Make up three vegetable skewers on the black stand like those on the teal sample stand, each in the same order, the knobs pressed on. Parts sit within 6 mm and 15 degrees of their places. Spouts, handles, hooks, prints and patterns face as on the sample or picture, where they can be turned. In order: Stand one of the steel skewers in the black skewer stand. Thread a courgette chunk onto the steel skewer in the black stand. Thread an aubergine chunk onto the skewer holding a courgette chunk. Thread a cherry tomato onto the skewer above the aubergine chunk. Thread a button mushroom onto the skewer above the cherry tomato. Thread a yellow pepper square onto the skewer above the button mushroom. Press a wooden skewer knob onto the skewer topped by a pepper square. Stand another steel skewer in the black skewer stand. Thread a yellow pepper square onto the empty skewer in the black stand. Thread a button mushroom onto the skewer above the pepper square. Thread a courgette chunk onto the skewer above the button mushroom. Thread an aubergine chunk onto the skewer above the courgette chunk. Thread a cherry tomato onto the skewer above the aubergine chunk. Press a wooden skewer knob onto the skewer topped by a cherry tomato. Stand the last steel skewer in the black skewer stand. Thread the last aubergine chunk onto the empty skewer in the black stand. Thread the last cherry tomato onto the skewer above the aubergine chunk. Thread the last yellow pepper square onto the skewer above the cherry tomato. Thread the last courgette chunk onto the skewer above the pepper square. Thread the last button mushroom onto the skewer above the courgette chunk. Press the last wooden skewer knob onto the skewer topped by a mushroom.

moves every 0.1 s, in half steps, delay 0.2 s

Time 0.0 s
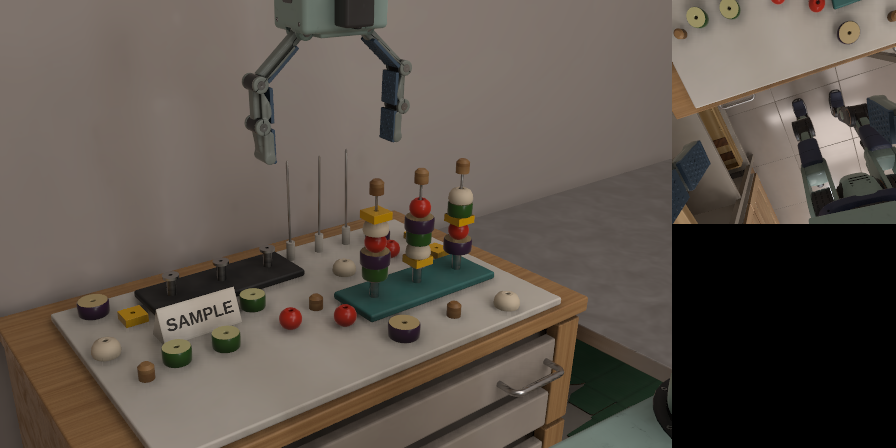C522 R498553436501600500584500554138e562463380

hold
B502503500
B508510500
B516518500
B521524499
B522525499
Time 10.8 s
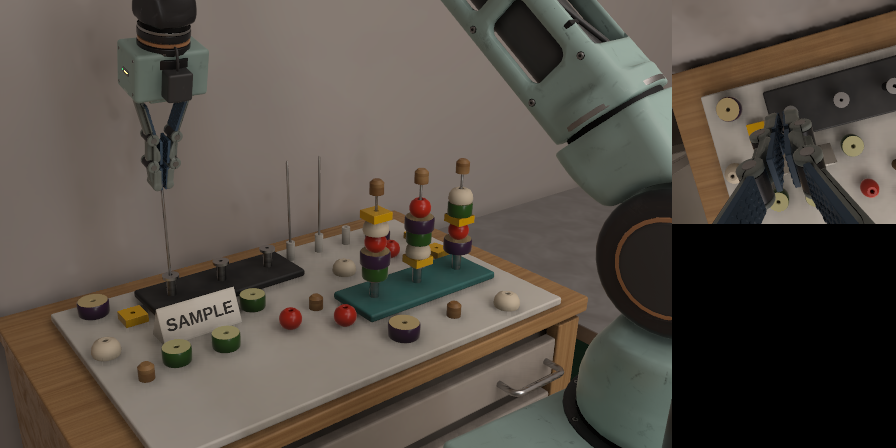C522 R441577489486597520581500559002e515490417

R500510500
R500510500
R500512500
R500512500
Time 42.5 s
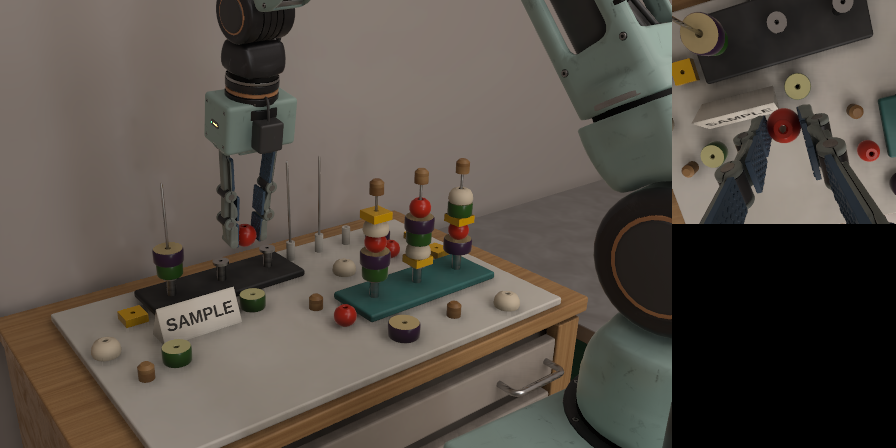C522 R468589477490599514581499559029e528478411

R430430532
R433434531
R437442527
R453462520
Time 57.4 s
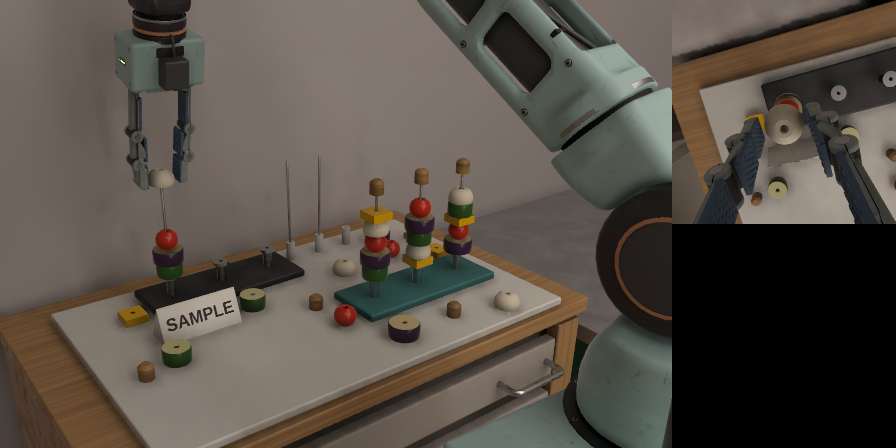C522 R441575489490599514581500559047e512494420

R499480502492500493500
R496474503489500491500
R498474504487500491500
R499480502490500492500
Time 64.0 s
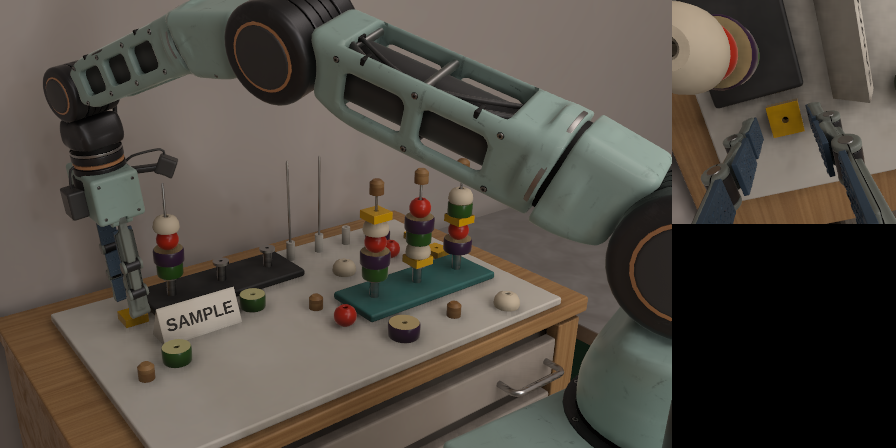C522 R430615475509599506559500419045e490522417

hold
R500504500
R500510500
R502512501500502500500
R502512501
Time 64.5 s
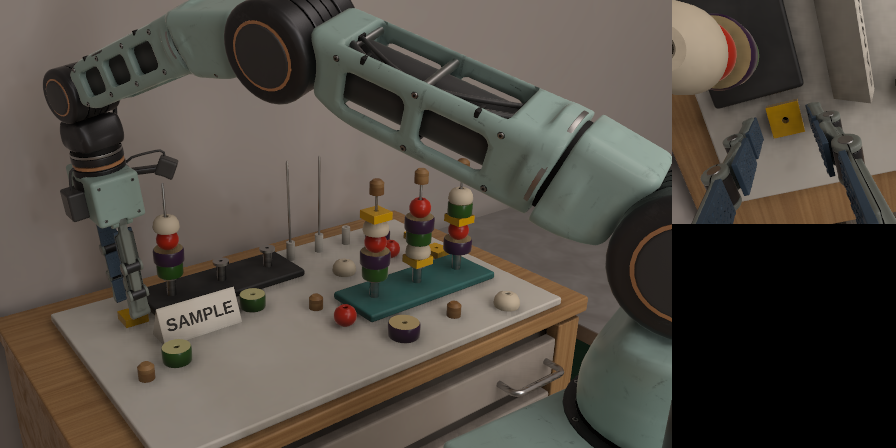C522 R430615475508599507559500419045e490522416

R502512501
R500512500
R500512500
R500508500
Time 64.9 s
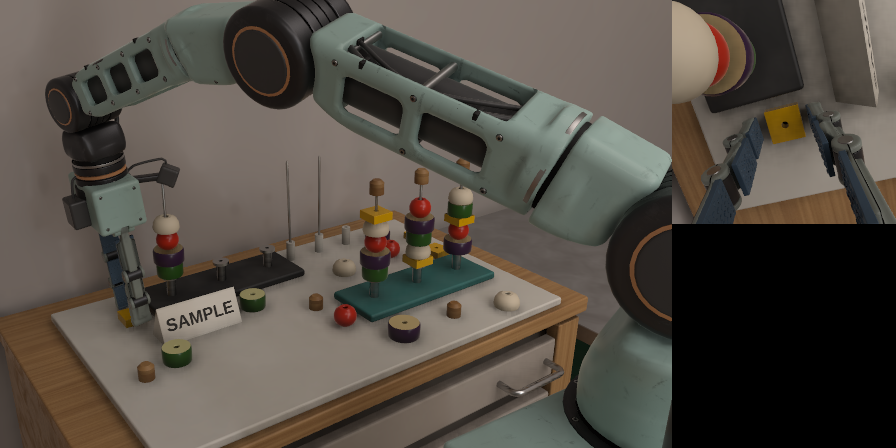C522 R431618475509599506559500419045e489523417

R500504500
hold
R500500500500502500481
hold
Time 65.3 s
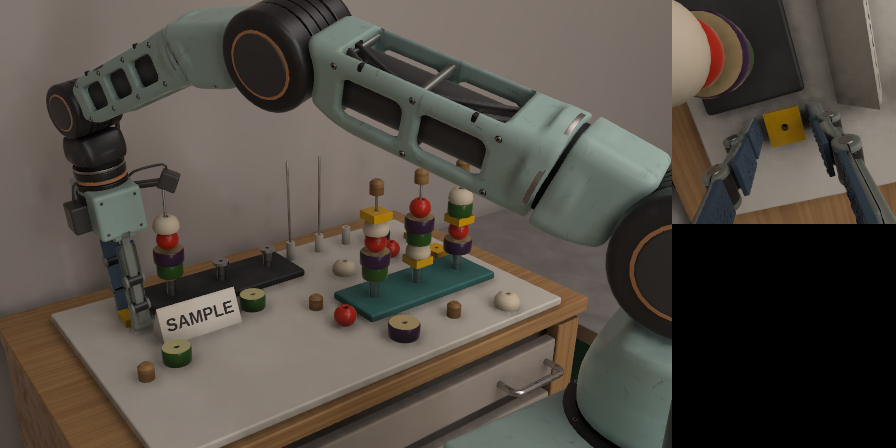C522 R431619475509599506559500419045e489524417

R500500500500500500500
hold
hold
hold
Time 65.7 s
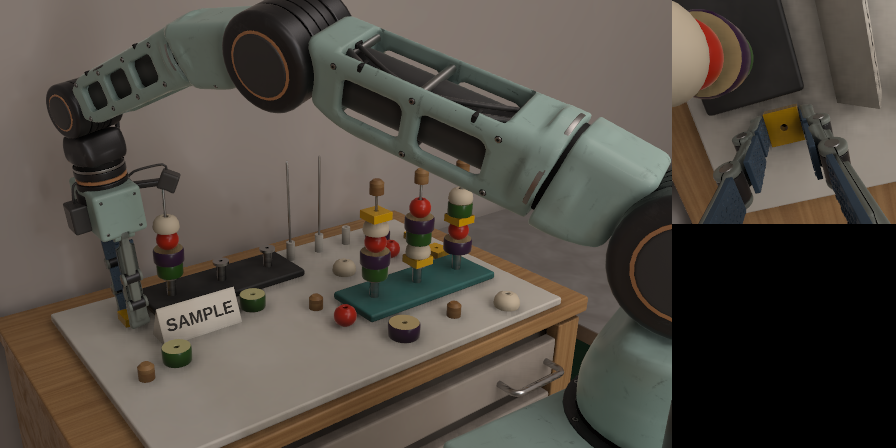C522 R431619475509599506558500419030e489524417

R500500500500500500495
hold
hold
hold
hold
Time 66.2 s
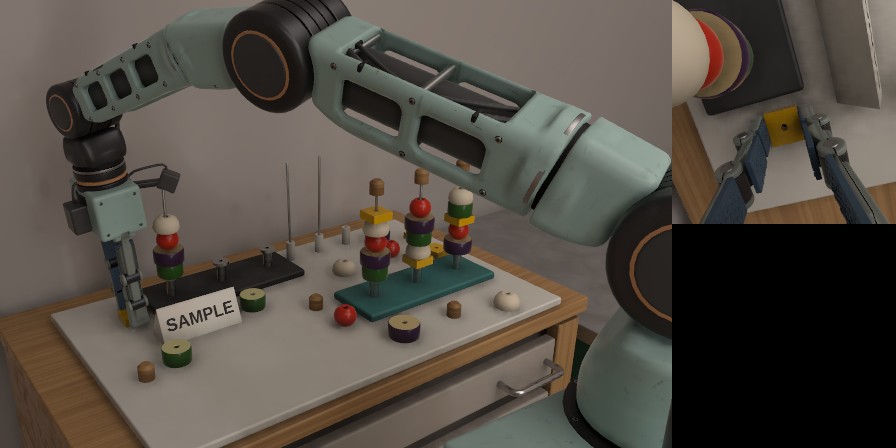C522 R431619475509599506558500419029e489524417

R500484500
R500462500
R501434503500496500500
R503414504498492499500
R504398505500486500500
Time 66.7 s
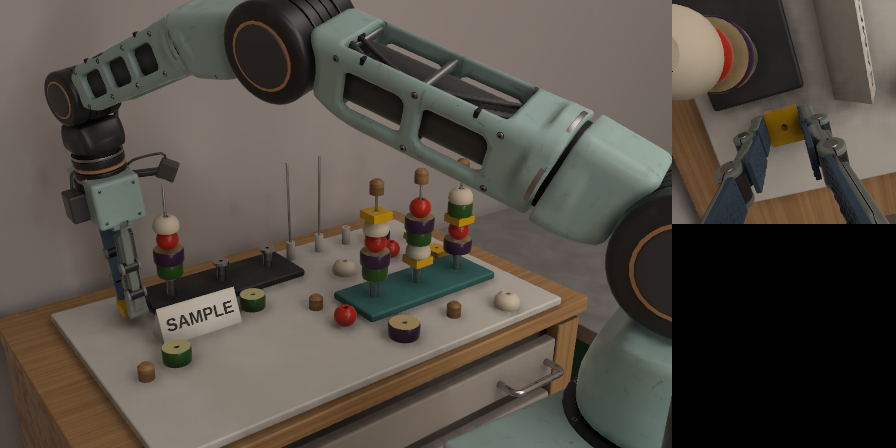C522 R431614475508599506558500419029e490522416

R506396506500478500500
R507404508500472500500
R508420511499466497500
R508434511499464497500
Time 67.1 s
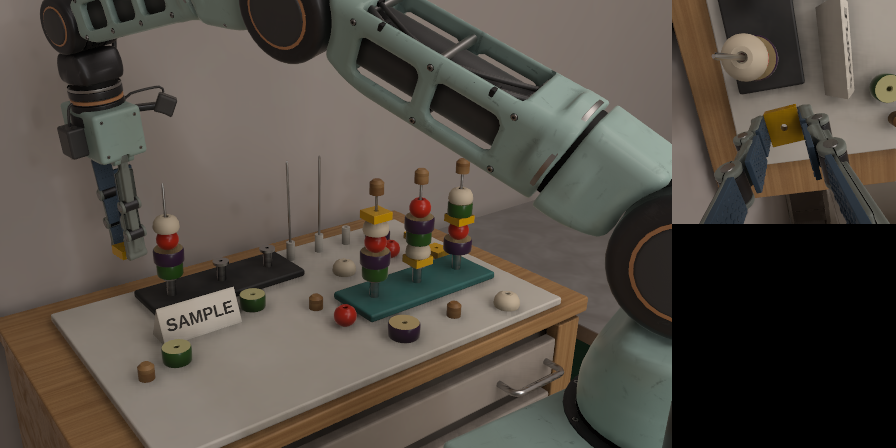C522 R431592476507599508569501427029e493513416

R508446511500464500500
R508454514500464500500
R508462514500464500500
R507470513500464500500
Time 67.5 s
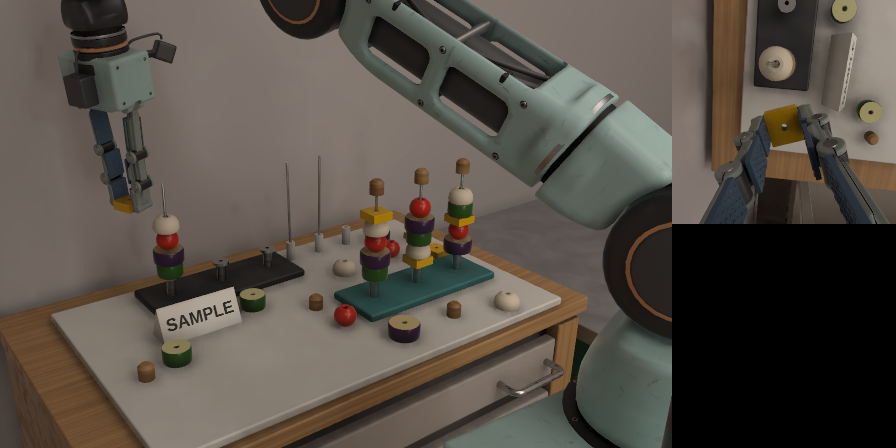C522 R433578479505599509586500448029e497508416

R508472511500464500500
R508476511500462500500
R507478513501462498500
R508480514501464498500
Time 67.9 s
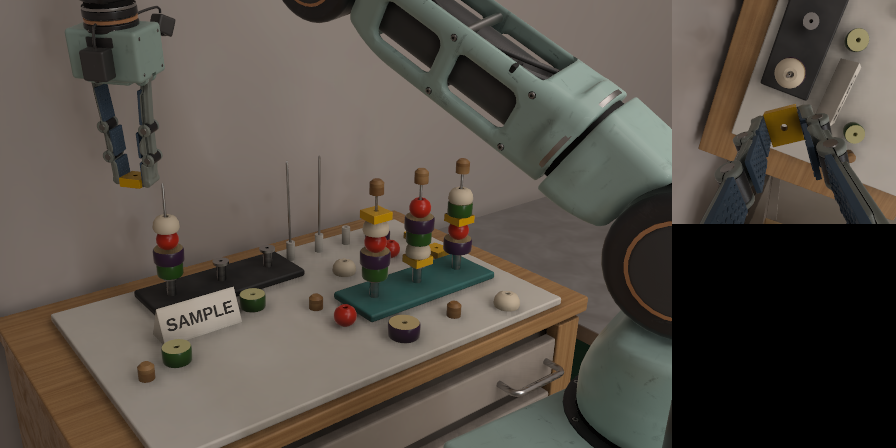C522 R435572482502599510596500474029e500505418

R508482514500464500500
R508482514500462500500
R508482514500462500500
R507484513500464500500
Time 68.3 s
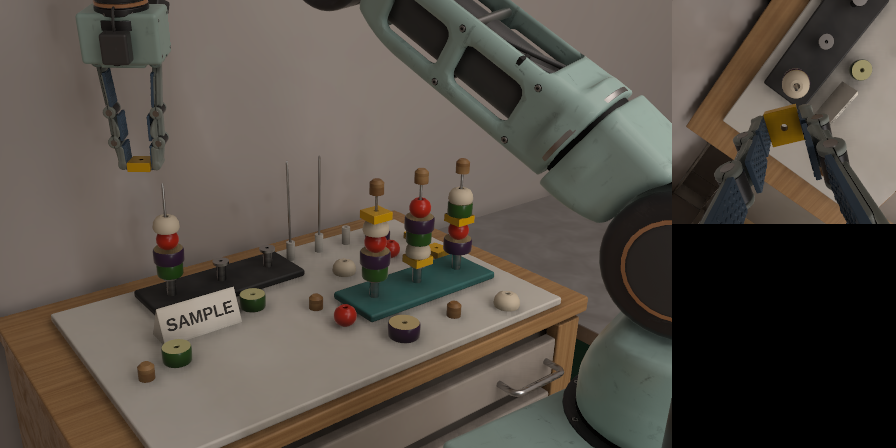C522 R437567485500599511600500502029e502503419

R509484512500464500500
R509486512500464500500
R508488514500462500500
R507492513500462500500
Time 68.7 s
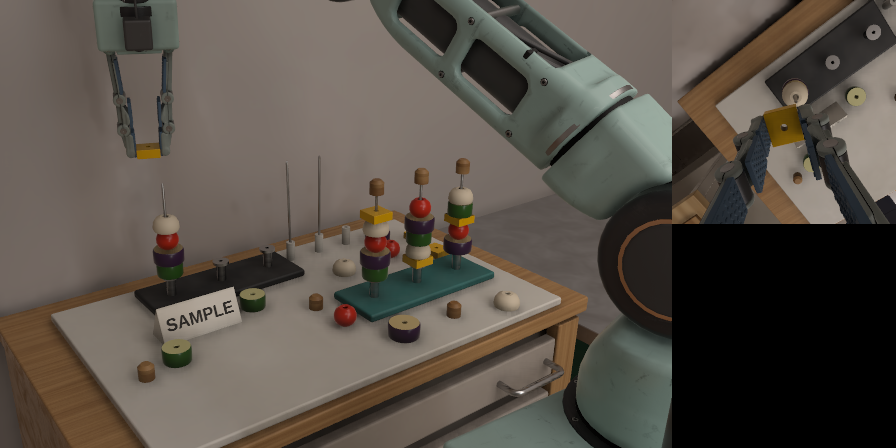C522 R438564487497599510596500529029e505502421

R508498514500464500500
R508506511500472500500
R505514507501478498500
R501512503501488498500
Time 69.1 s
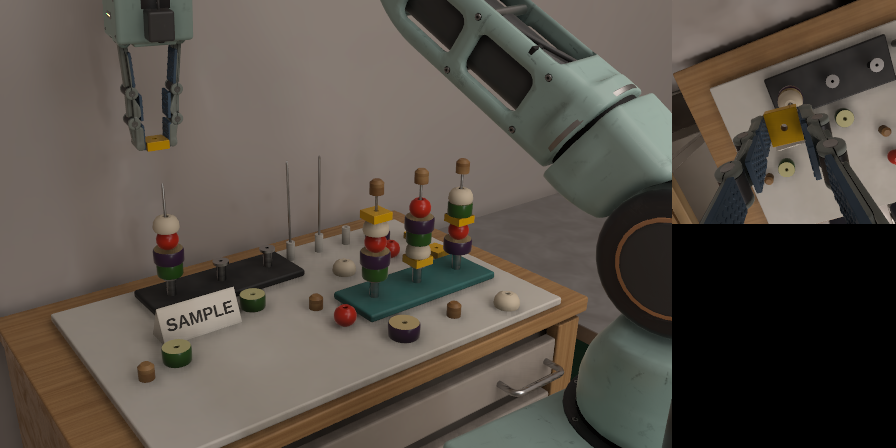C522 R440563490494599509584500554029e507502424

R499504502
hold
hold
R501512498
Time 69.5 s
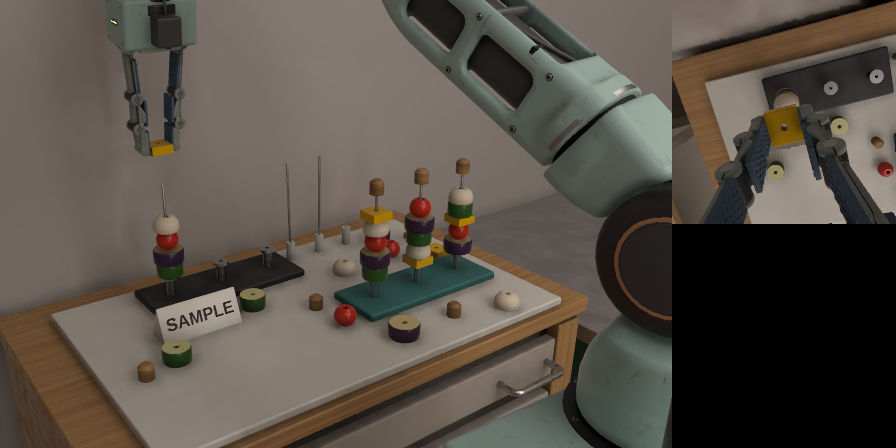C522 R440564491494599509580500560029e508502425

R503524495
R505530496
R504530497
R501528498
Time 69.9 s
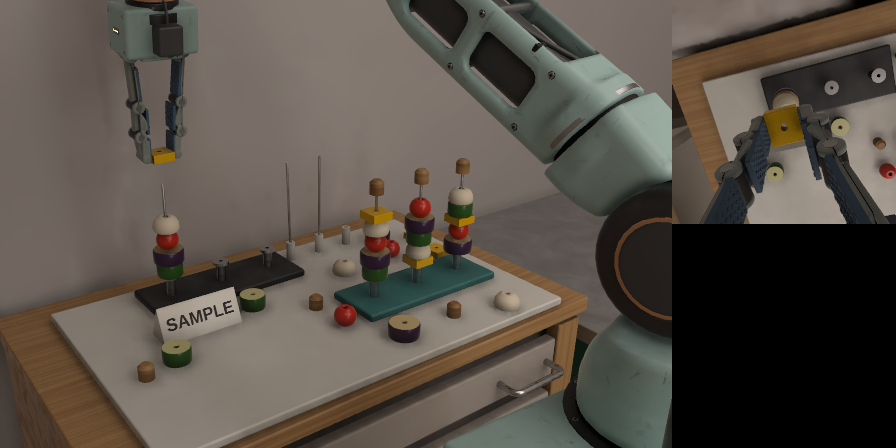C522 R441568490494599508580500560029e509501424

R501524498
R500522500
R500522500
R500526500
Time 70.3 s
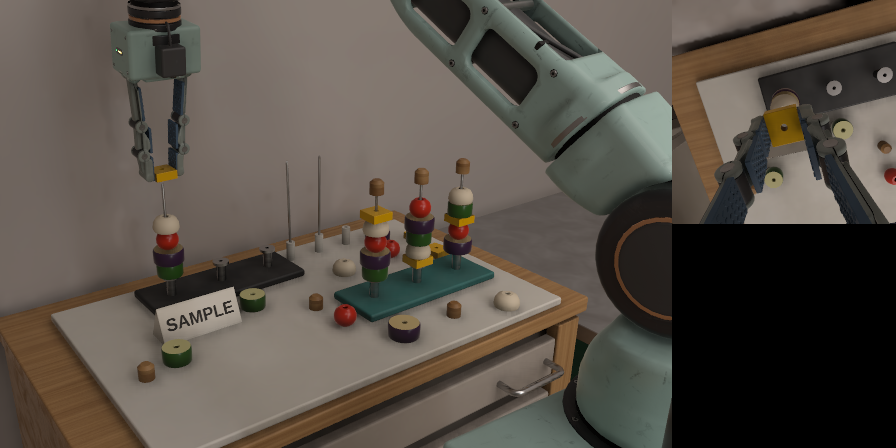C522 R441574490494599508580500560029e509500424

R499530497
R500546496
R501562494
R501558494
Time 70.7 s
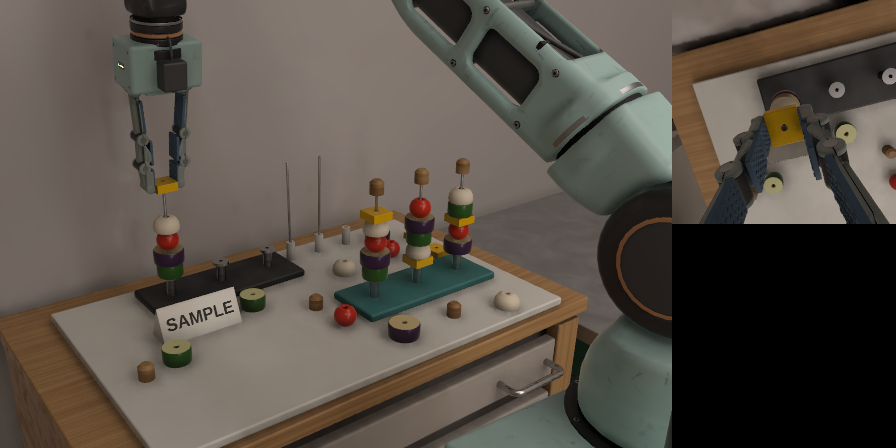C522 R441578490494599509580500560029e509500424

R500542496
R499526497
hold
hold
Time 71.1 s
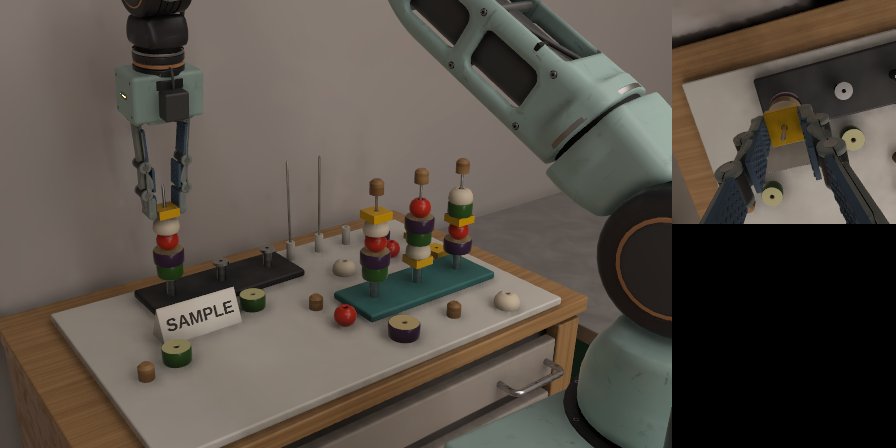C522 R441587489494599509580500560029e509501424

R501508498
R501504498498500499514
R501502498
R500498500
R502482496500498500500
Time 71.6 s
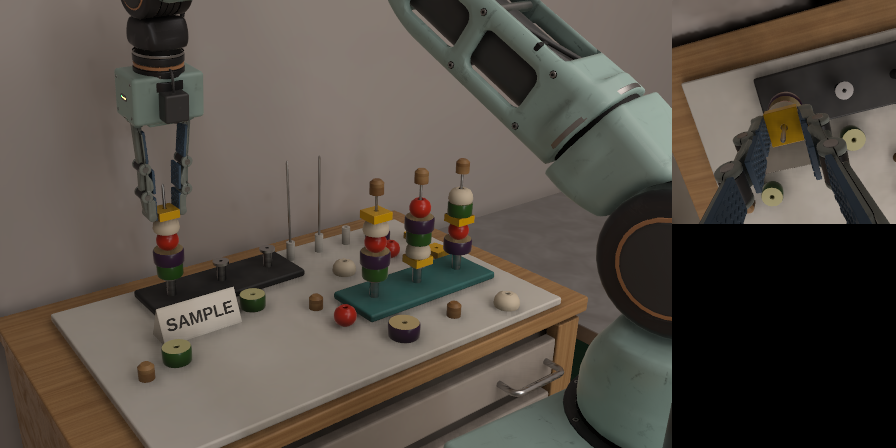C522 R441587489494599509580500560032e509500424

R509470491500496500500
R528470474500488500500
R547484455500480500490
R567506448500472500500
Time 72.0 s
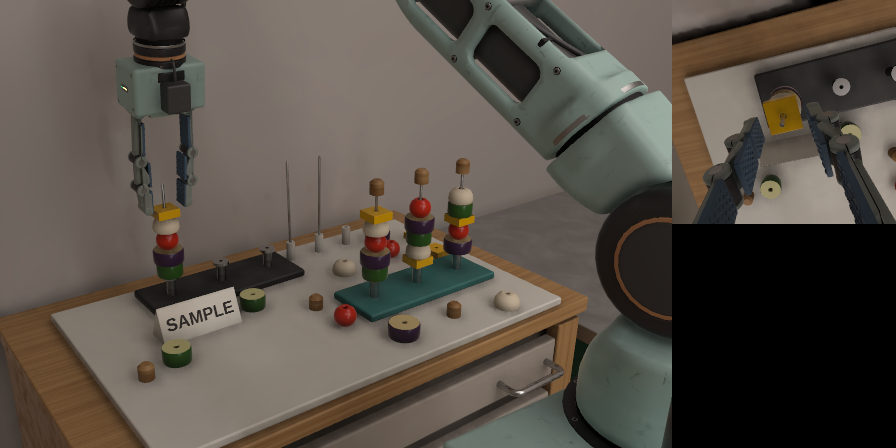C522 R443583488494599509578500562043e510498423

R580528450500468500500
R587542461498464499500
R591546475498464499500
R593550492498464499500
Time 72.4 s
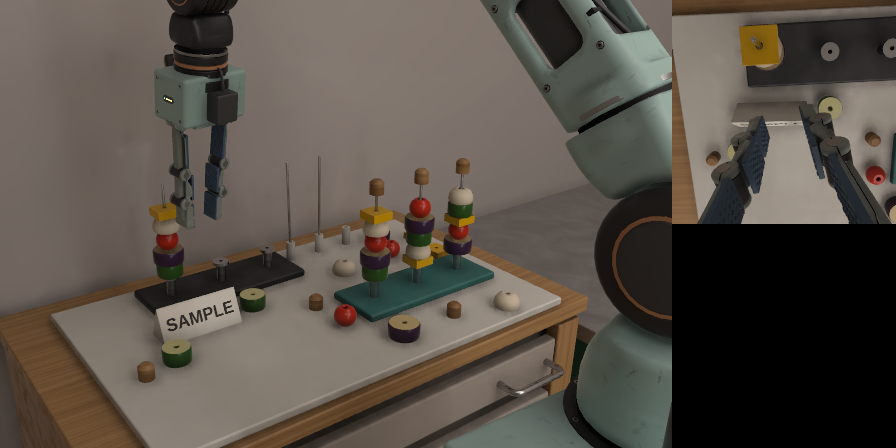C522 R458586477491599507563500577033e521484416

R594552508499464497500
R590554522499464497500
R584556535498468499500
R574562540498474499500
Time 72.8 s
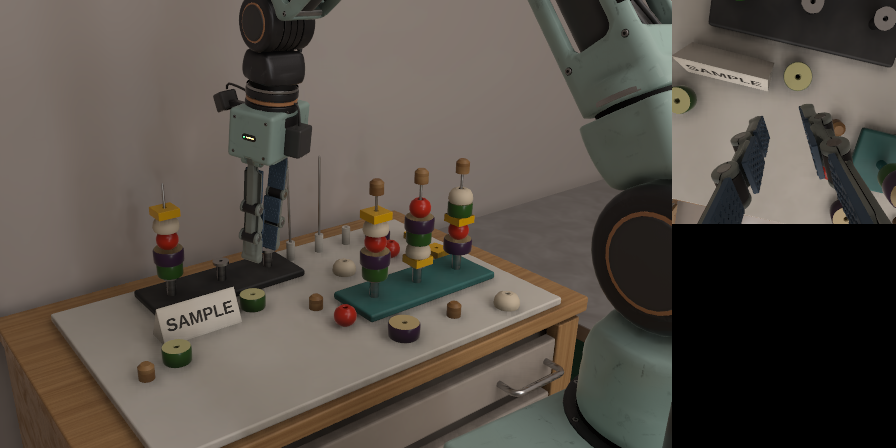C522 R478596476490599505540500592033e532479417

R557560538500478500500
R535548524501486498500
R518534512501494498500
R506518506
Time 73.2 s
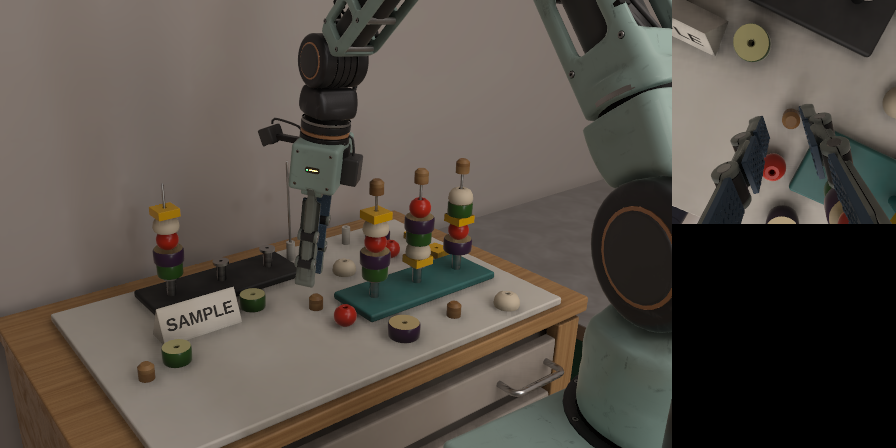C522 R492609484489599502522501598033e539483426

R502508501
hold
hold
hold
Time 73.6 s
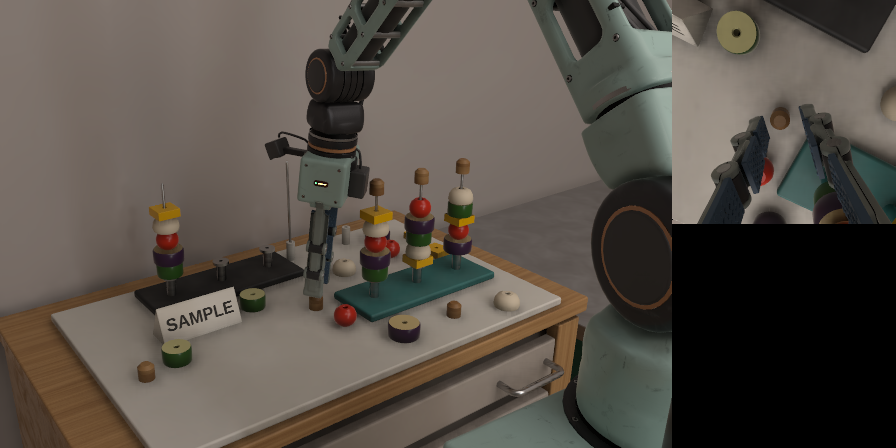C522 R493613485490599502520500598033e539485429

R499504497
R499508497
R500510496
R499510497
R499512497
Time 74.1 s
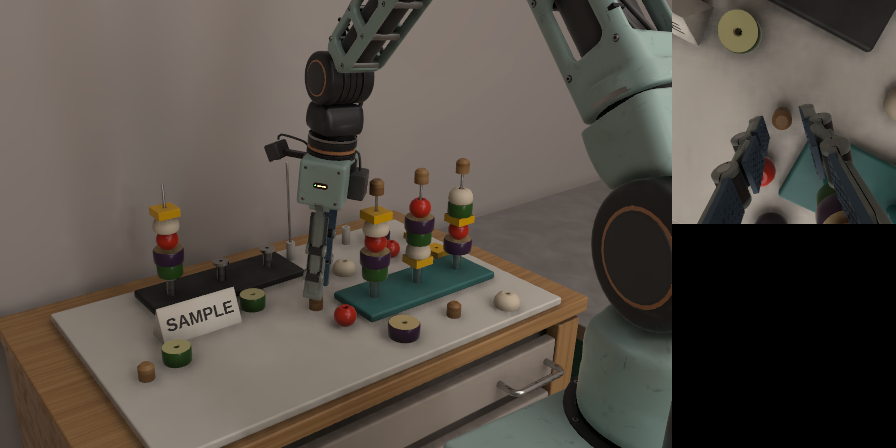C522 R493613484490599502521500598033e539485429

R500512500
R500512500
R500512500
R500512500
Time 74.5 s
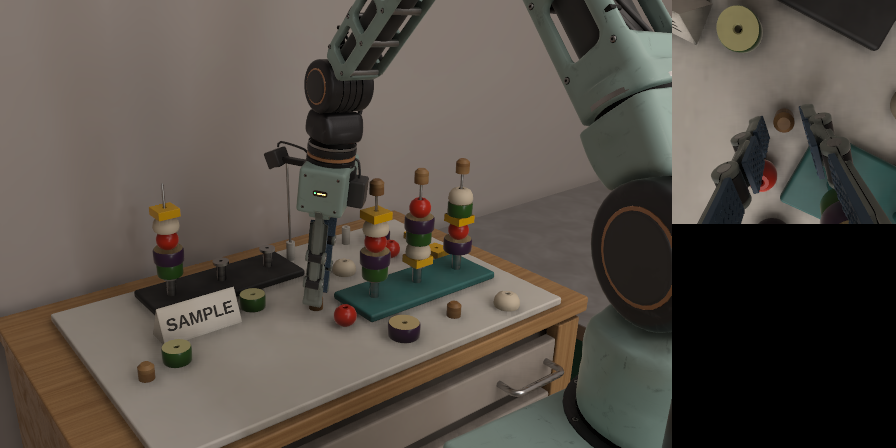C522 R493616484490599502521500598033e538486430

R500512500
R500510500
R500506500
hold
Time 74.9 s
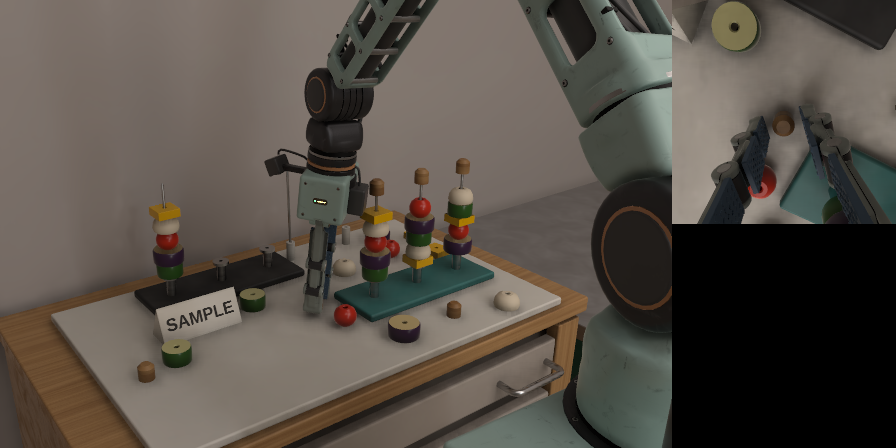C522 R493618484490599502521500598033e538488431

R500500500500500500467
hold
hold
hold
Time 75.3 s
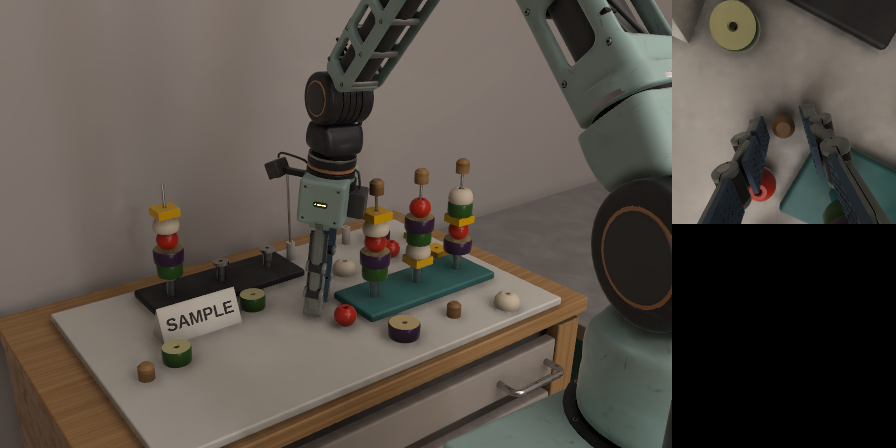C522 R493619484490599502521500598033e537488432

hold
hold
hold
hold
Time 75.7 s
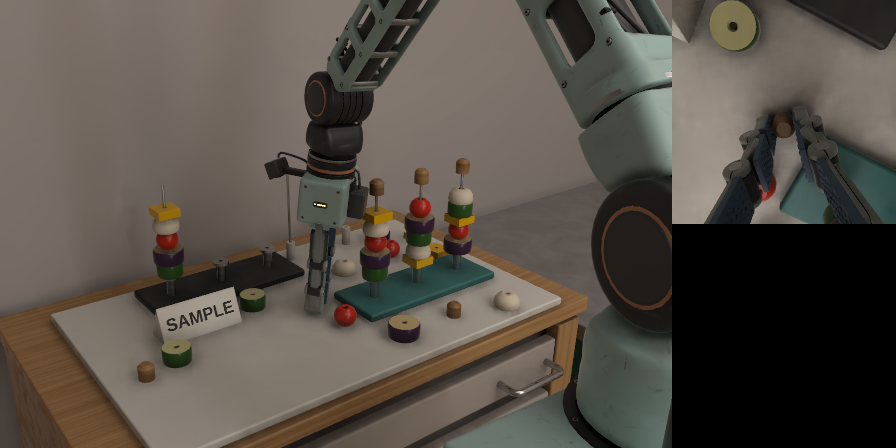C522 R493619484490599502521500598019e537488432

R500486500
R497468501
R486446501500504500500
R471432502500512500500
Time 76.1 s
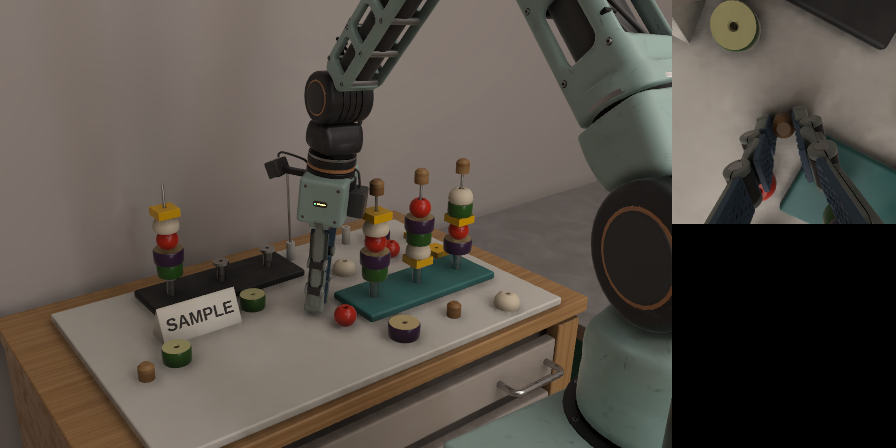C522 R493618484490599502521500598019e538487431

R456424505500518500500
R443422508500522500500
R433424509500526500500
R429430509500528500500
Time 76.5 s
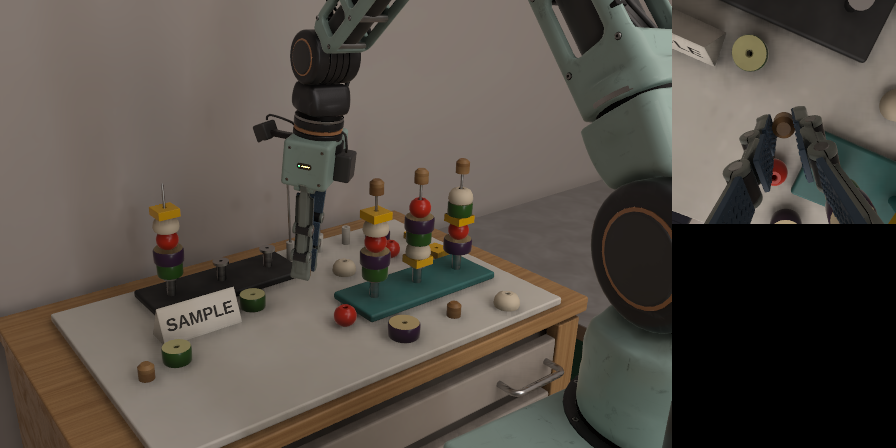C522 R487604485490599503528500596019e537483425

R426432510499528502500
R424434509499530502500
R424434510500530500500
R424436510500530500500
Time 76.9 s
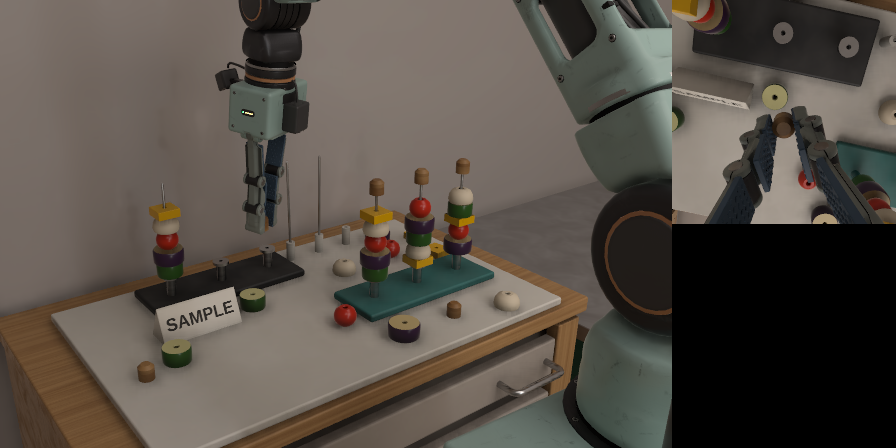C522 R472588487491599505547500588019e530483421

R421438511500532500500
R421442511502532501500
R426452510502528501500
R433464509501524503500
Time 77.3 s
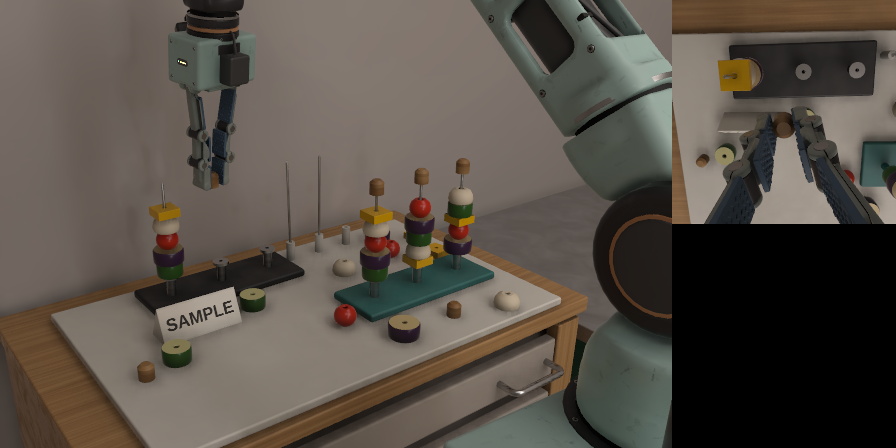C522 R456574489493600506566500575019e520489421

R452486508499518502500
R472504505500512500500
R487508502
hold
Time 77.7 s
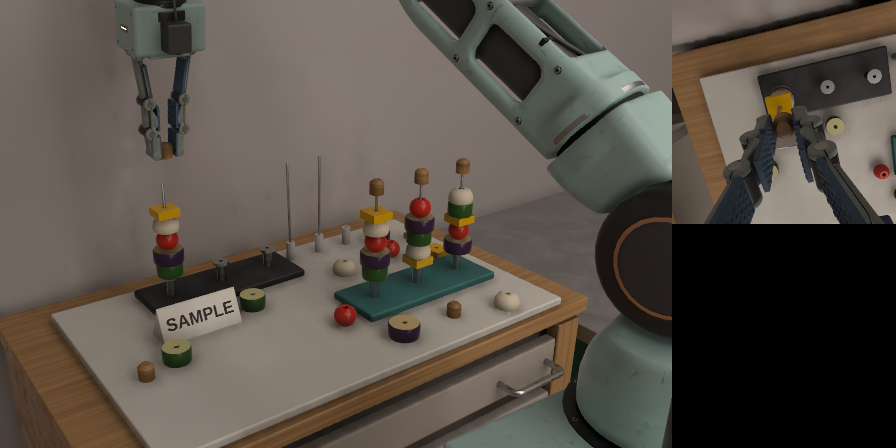C522 R442566491494599508579500561019e510500424

hold
hold
R504512497
R506522494
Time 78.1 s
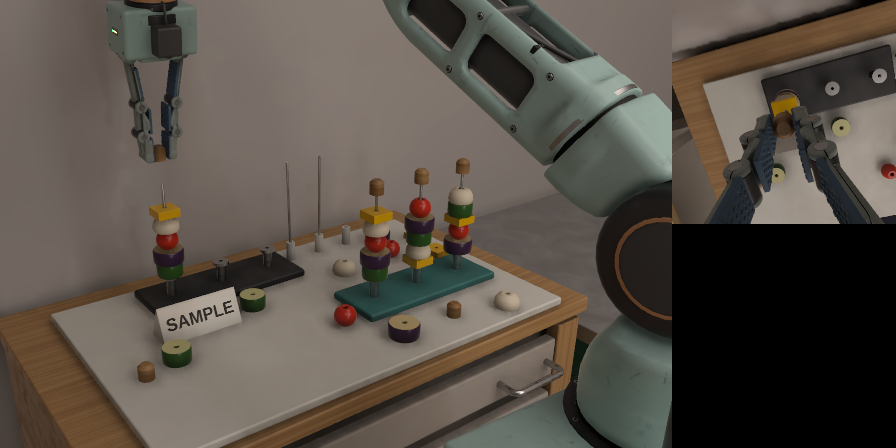C522 R440567491494599509580500559019e508502424

R506528494
R502526496
R501526498
R501524498
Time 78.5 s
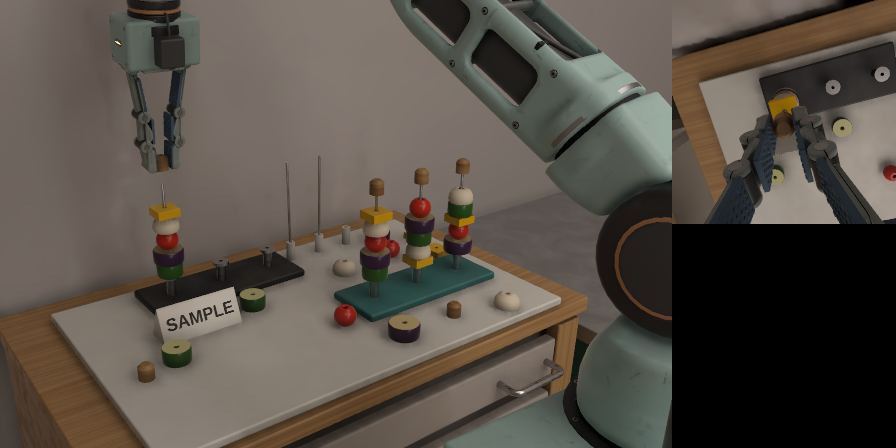C522 R441571490494599508580500559019e509500424

R500522496
R501522489
R501522489
R502524492
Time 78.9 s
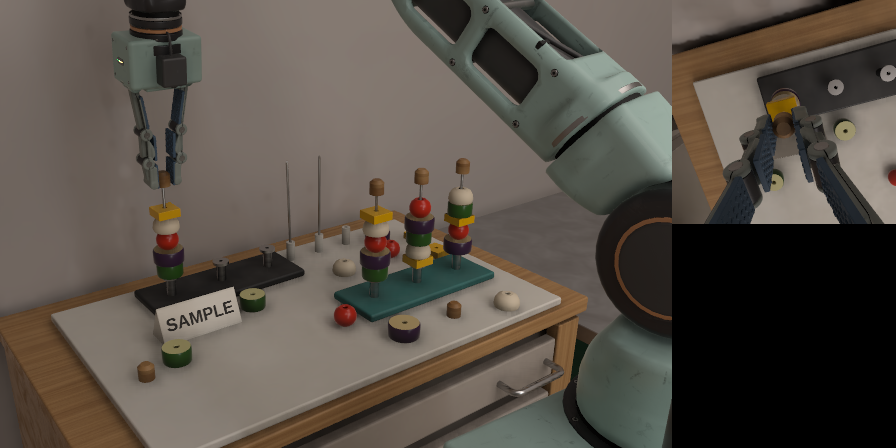C522 R441577490494599508580500559019e509500423

R502534496
R501538498
R500536500
R500528500
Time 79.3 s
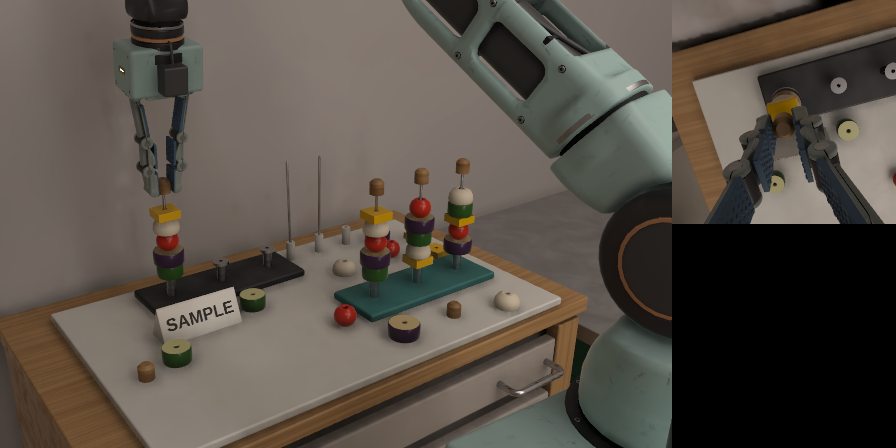C522 R442578488493599510580500559019e510498422

hold
hold
R500512500
R500502500
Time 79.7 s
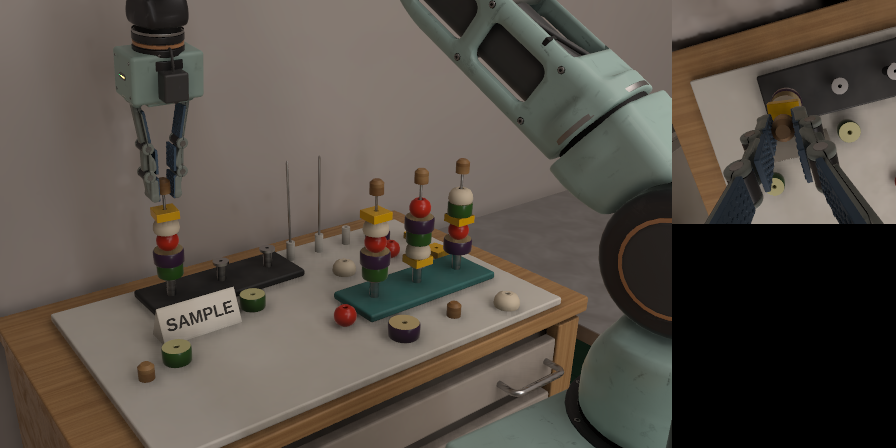C522 R442580488493599510580500559018e510498422

R500498500498494499500
R501498498498486499500
R501498498500484500500
R500500500500486500500
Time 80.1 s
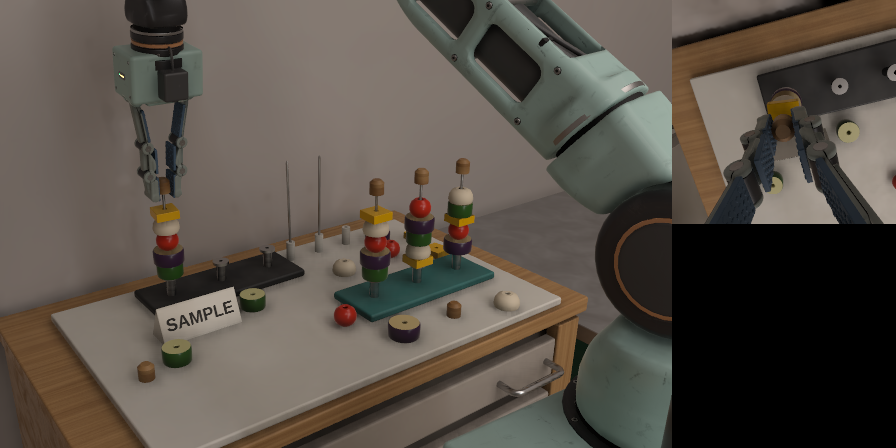C522 R442580488493599509579500562018e510498422

R500498500500490500500
hold
hold
hold
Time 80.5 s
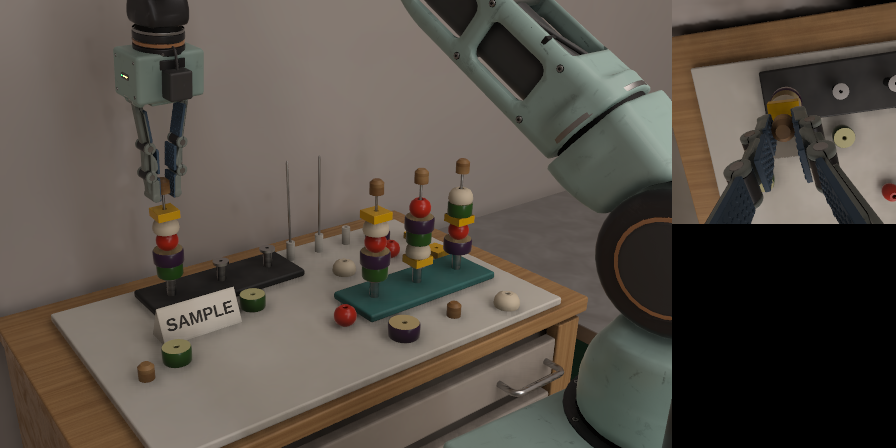C522 R442580488493599508573500569018e511498423

R500498500498500499513
R500494500
R500482500
R504468502
R517456514501502503494
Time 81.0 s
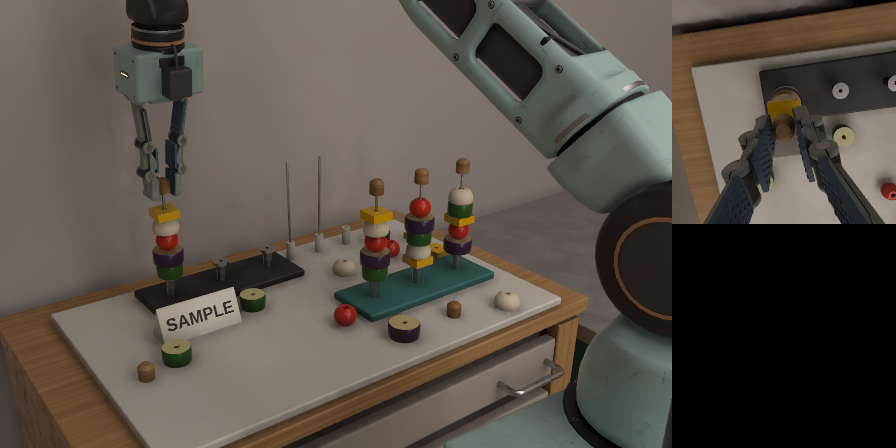C522 R442579488493599507572500569025e510498423

R535456531501504503500
R556470551502506501500
R571488566504506502500
R577500572504506502500
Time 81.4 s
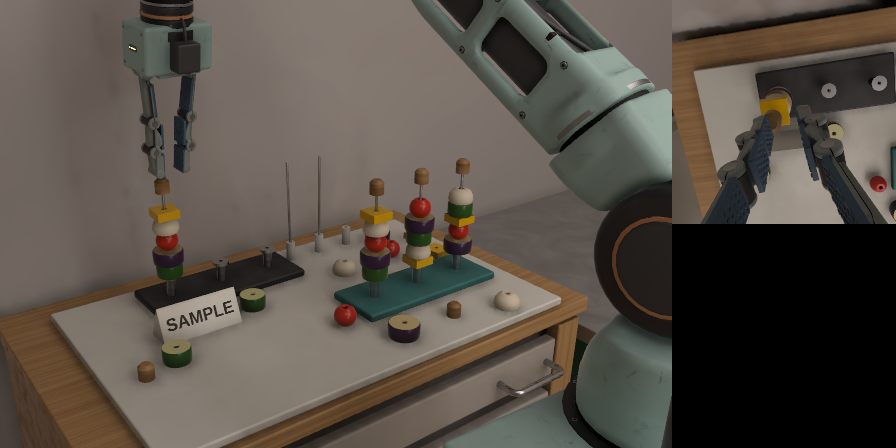C522 R445571491492599508573500568025e513496424

R580506574504508502500
R578512575504508502500
R578512575504506502500
R574510568504506502500
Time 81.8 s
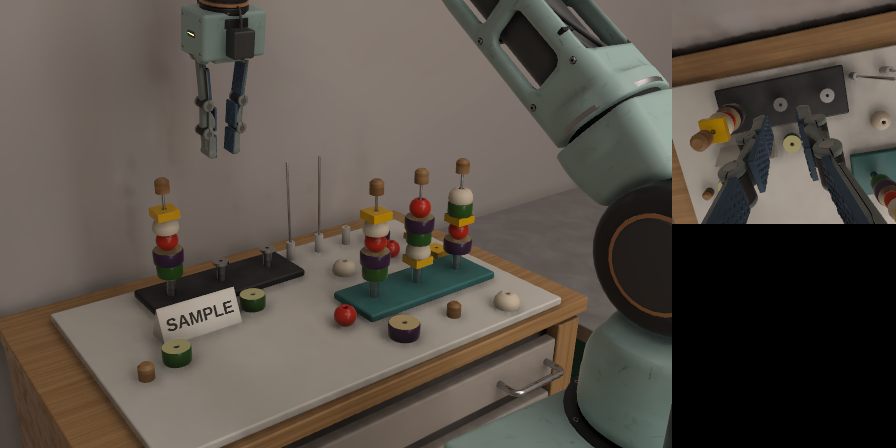C522 R461570506491599511577500564025e521495429

R566508559504506502500
R548506545502506501500
R531504531502504501500
R513502514
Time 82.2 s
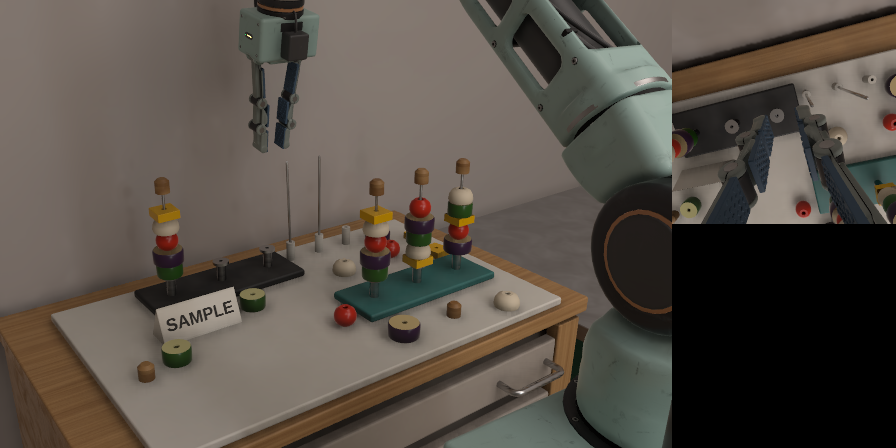C522 R477572521490599513580500560025e528497435

hold
hold
hold
R500512500
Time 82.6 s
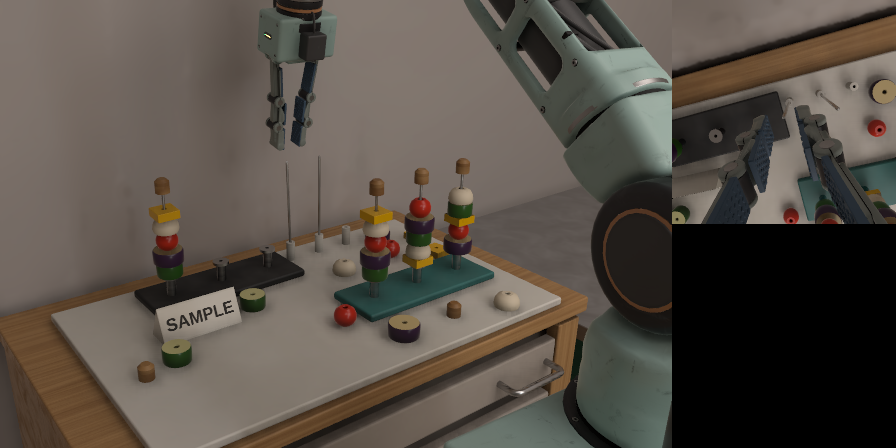C522 R481572525489598514581500559025e529498437

R499526502
R497540501
R497544501
R497538501
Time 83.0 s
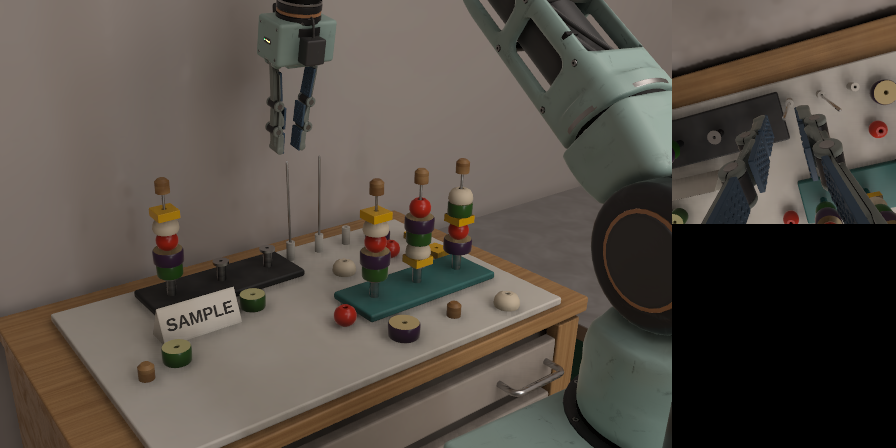C522 R481575525490598514581500559025e529498437

R497530501500500500475
R500518500
R500508500
hold
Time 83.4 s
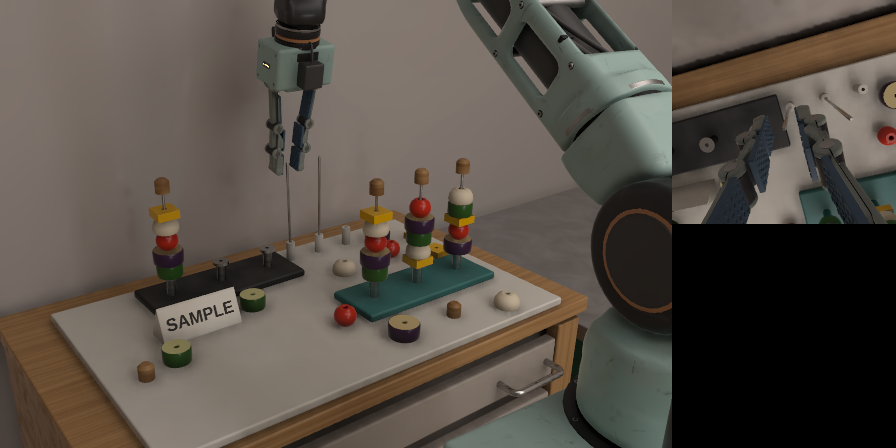C522 R481583525490598514581500559023e528500438

hold
R500484500
R498468499
R497448496
